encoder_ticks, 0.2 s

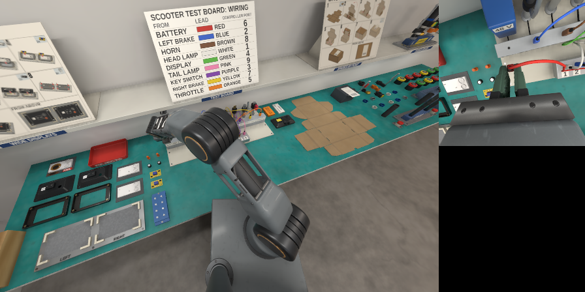R joints -50 44 84 -32 32 58, 488 431 967, 47 13 -87, 28 -96 1, 12. Torso joints 543. Base. Head 0 55. Camera 12 167 1559, 57 0 -82, 0 -100 0
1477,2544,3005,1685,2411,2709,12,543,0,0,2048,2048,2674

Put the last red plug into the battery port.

1486,2600,2972,1598,2348,2764,0,543,0,0,2048,2047,2673
